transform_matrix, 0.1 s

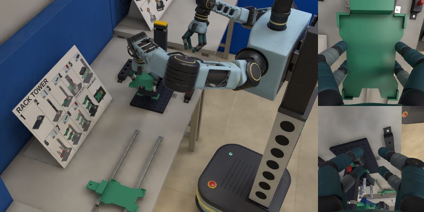R 422 -87 155, 3 37 -93, -100 8 0, 22, tips 19 -19 131, 19 19 131, -19 20 131, -19 -20 131. L 462 249 190, 8 -28 -96, -95 -30 1, 72, tips 18 44 131, 19 -44 131, -19 -42 131, -19 41 131. Base. Camera -171 1162 1117, 38 -61 -70, -85 -53 0
right matrix: -0.074 -0.997 0.032 0.422 -0.925 0.081 0.372 -0.087 -0.373 -0.002 -0.928 0.155; gripper: 0.022; thumb: 0.019 -0.019 0.131; index: 0.019 0.019 0.131; middle: -0.019 0.020 0.131; ring: -0.019 -0.020 0.131
left matrix: 0.292 -0.953 0.079 0.462 -0.912 -0.302 -0.277 0.249 0.288 0.009 -0.958 0.190; gripper: 0.072; thumb: 0.018 0.044 0.131; index: 0.019 -0.044 0.131; middle: -0.019 -0.042 0.131; ring: -0.019 0.041 0.131
base: 0.000 0.000 0.000

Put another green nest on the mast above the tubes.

right matrix: -0.074 -0.997 0.032 0.422 -0.924 0.080 0.373 -0.087 -0.374 -0.002 -0.927 0.155; index: 0.019 0.019 0.130
left matrix: 0.210 -0.975 0.076 0.473 -0.924 -0.223 -0.309 0.218 0.319 -0.005 -0.948 0.190; gripper: 0.057; thumb: 0.018 0.026 0.130; index: 0.019 -0.014 0.127; middle: -0.019 -0.015 0.128; ring: -0.019 0.015 0.127
